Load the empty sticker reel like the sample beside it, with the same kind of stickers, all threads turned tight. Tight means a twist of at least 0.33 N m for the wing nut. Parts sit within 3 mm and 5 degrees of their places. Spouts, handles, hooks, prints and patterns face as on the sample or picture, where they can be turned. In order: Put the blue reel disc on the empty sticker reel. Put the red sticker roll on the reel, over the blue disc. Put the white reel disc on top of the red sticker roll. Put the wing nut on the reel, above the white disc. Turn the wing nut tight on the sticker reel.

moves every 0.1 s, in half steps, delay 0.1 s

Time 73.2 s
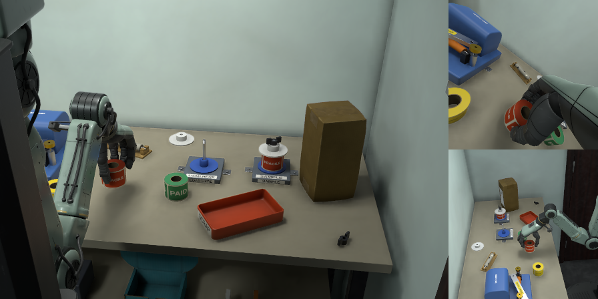C529 R434663523500600500517500599055t520517648i527591650m505591650r484585646e423664430

R582460553499518498500
R586472555500518500500t500516498
R588476554500516500500
R588476554499516498500
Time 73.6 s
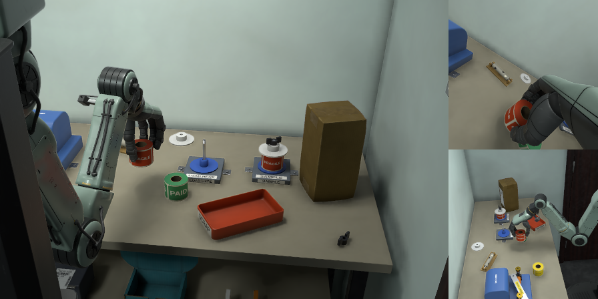C529 R453656534499600500529501596055t520517648i527591650m505591650r484585646e430659447

R587476557501518497500
R587476557502518499500
R587476557502518499500
R586476555501518497500
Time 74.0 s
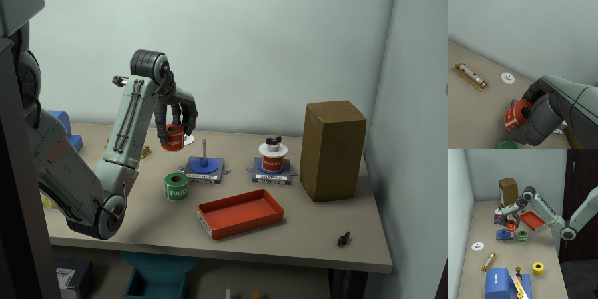C529 R472650547499600499542501591055t519517648i527591650m505591650r484585646e440652460

R582482553501516497500
R573492548504514498500
R547512530
R520526512501504497500
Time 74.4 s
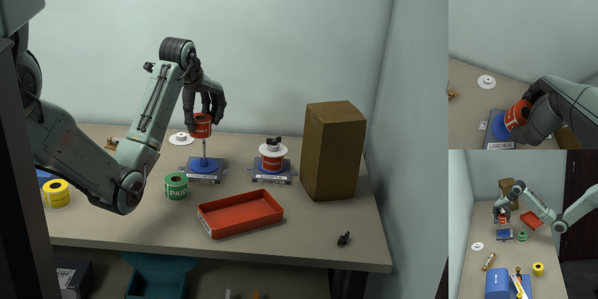C529 R488649557499600499551501586055t519517648i527591650m505591650r484585646e447645468

R504520503
hold
R498500501502500499500
R500500500
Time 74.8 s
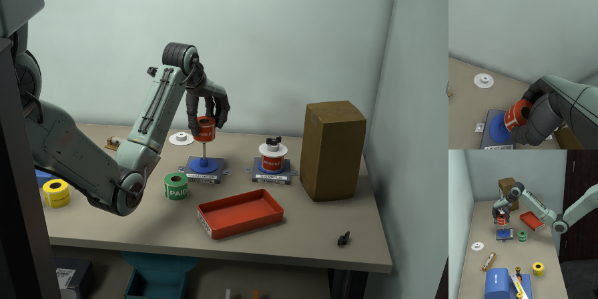C529 R488652557500600500551500586055t519517648i527591650m505591650r484585646e446646467

hold
hold
hold
R499518498t499516498m501494498
R500538500
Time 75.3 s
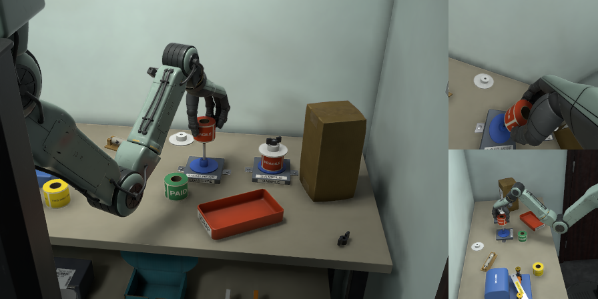C529 R488652557500600500551500586055t519517648i527591650m505591650r484585646e446646466

R500556500
R499564498
R499558498
R500540500
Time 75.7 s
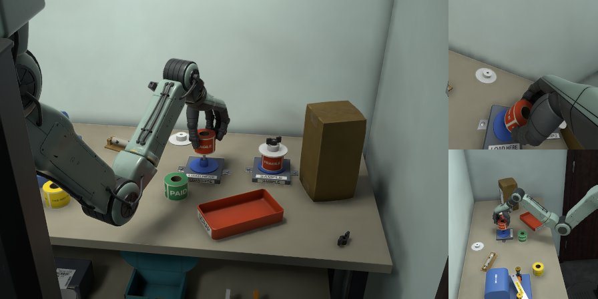C529 R488665557500600500551500586055t518517648i527591650m505591650r484585646e443650461

R500520500
hold
Rt502516499
hold
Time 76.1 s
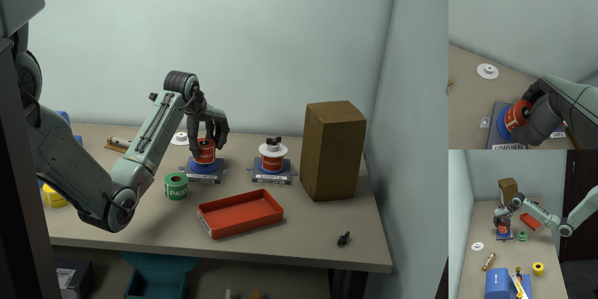C529 R488669557500600500551500586055t518517648i527591650m505591650r484585646e443651460

hold
R500504500
R500508500
R500510500
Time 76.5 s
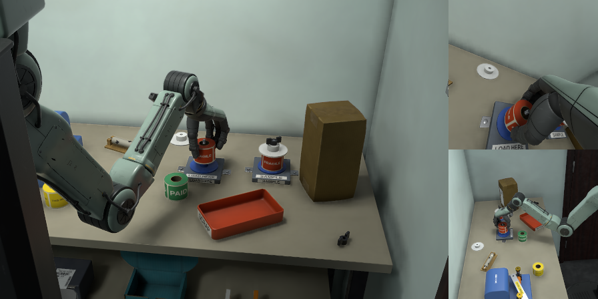C529 R488670557500600500551500586055t519517649i527591650m505591650r484585646e443651460

R499510498
R499510498
R500514500
R501510502
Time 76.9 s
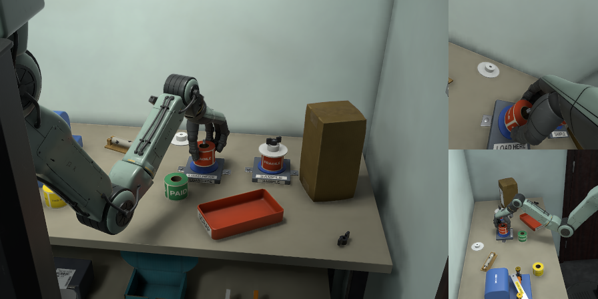C529 R488672557500600500551500586055t519517649i527591650m505591649r484585646e442652459

R500508500
R499508498
R499508498
hold
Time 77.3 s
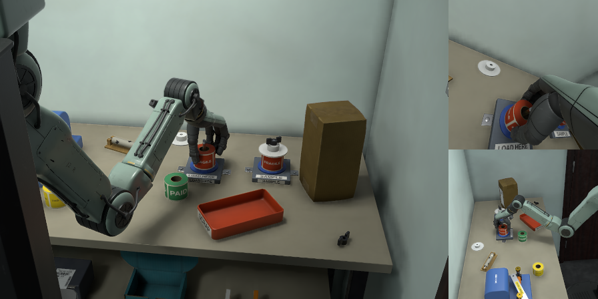C529 R488674557500600500551500586055t519517649i527591650m505591649r484585646e442652458

R500502500
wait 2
Rt501508499i500495499m500497499
R500500500t500499500i500499500m500499500
Ri500501500m500501500r500501500
hold
Rt500501500i500501500m500502500r500502500
R500496500t500499500i500501500r500502500
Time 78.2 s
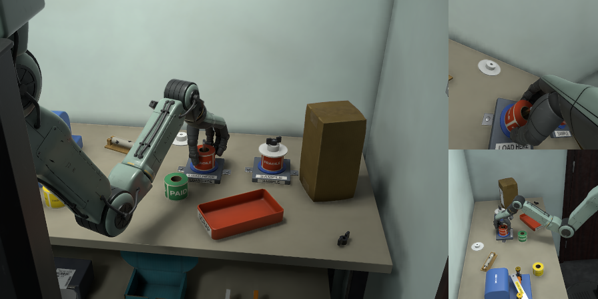C529 R488674557500600500551500586059t519514649i527593650m505592650r484586646e442652458

R500482500t500496500i500506500m500505500r500505500
R500462500t500493500i500510500m500508500r500512500
R499434503t501493500i500510500m500510500r500516500
R495416512500504500500t501505500i500497500m500497500r500496500
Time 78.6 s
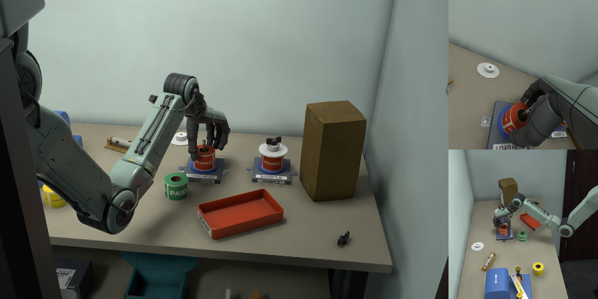C529 R488666557500600500551500586074t519508649i527602650m505601650r484598646e443650461

R481434543500516500500t500511500i500489500m500490500r500494500
R466466575498528501500t500513500i500489500m500488500r500490499
R457492593498532501500t500511500i500495500m500496500r500497500
R455506597500534500500t500503500i500495500m500496500r500497500
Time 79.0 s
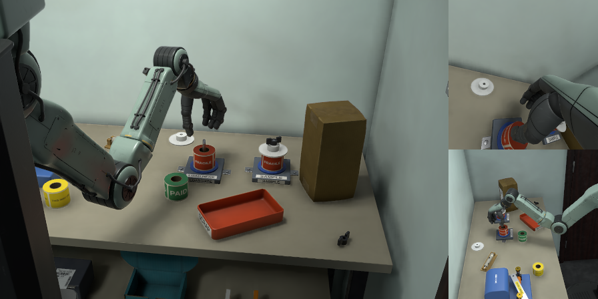C529 R482657571500600499566501575050t519521649i527591650m505590650r484589645e441642475

R456512591502534499500t500503500
R460512585502532499500t500501499m500499500
R466514575502528499500t500501500m501500500
R472516564502522499500t500501500
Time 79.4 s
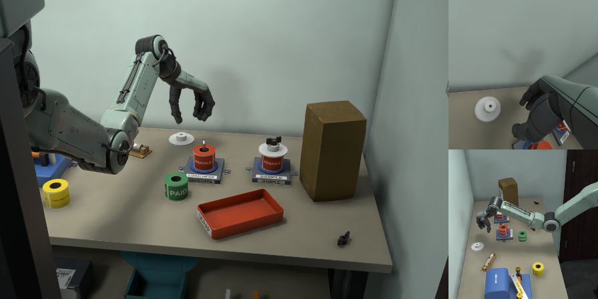C529 R474659590499600499582501557045t520524649i527588650m505588650r484588646e435629490

R474518556502520499500m500499500
R478524549502518499500
R482540540502514499500
R487554531502512499500
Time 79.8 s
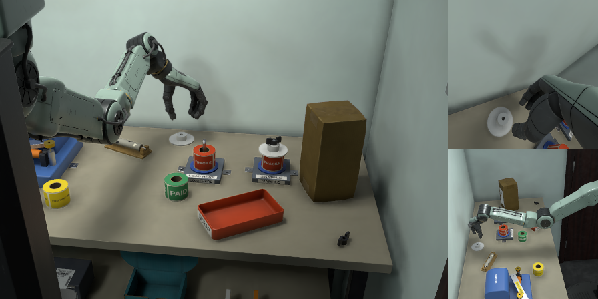C529 R469665601500600500589501545044t520524649i527588650m505588650r484588646e432618499

R492554520502508499500
R496546509
R498530501
hold
